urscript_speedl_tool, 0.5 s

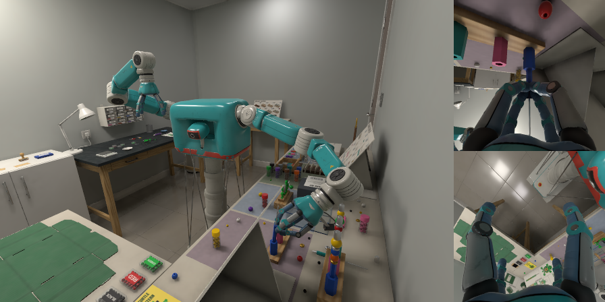R -338 98 958, 0 100 0, 85 0 -53, 126, tips 0 -73 123, 72 0 123, 0 72 123, -72 0 123. L 136 400 517, -77 64 1, 44 54 -72, 7, tips 0 8 122, 6 0 122, 0 -12 124, -11 0 124. Base. Camera 496, -1 29 96, 100 5 0

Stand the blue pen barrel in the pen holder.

speedl(in_tool([0.000, 0.000, 0.000, 0.00, 0.00, 0.00]), a=5) # right
rq_move(0) # right
set_thumb([0.000, 0.000, 0.000]) # right
set_index([0.000, 0.000, 0.000]) # right
set_middle([0.000, 0.000, 0.000]) # right
set_ring([0.000, 0.000, 0.000]) # right
speedl(in_tool([0.018, 0.018, 0.020, 0.00, 0.00, 0.00]), a=5) # left
rq_move(255) # left
set_thumb([0.000, 0.000, 0.000]) # left
set_index([0.000, 0.000, 0.000]) # left
set_middle([0.000, 0.000, 0.000]) # left
set_ring([0.000, 0.000, 0.000]) # left
set_base([0.000, 0.000, 0.000])
